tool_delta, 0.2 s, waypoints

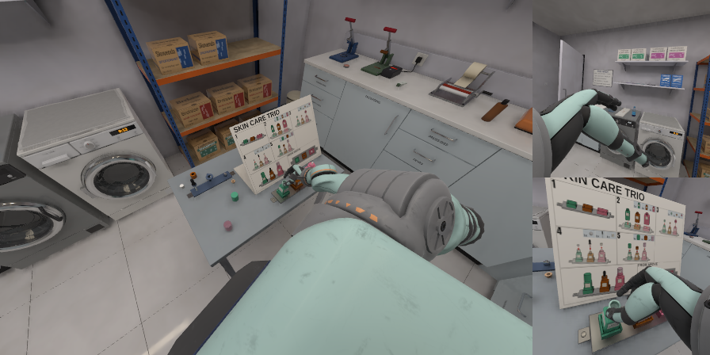R 79 556 434, -53 84 4, 9 0 100, 15, tips 13 20 105, 13 59 106, 5 37 62. L -517 186 -223, -9 46 88, 91 40 -12, 81, tips 13 10 103, 18 -89 104, 3 -89 105. Base. Head -49 51. Camera 656, 0 78 63, 100 -1 0

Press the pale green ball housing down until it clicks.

R500499499500500500493t500506500i500494500m500500500 L500500500 B500500500 E500500
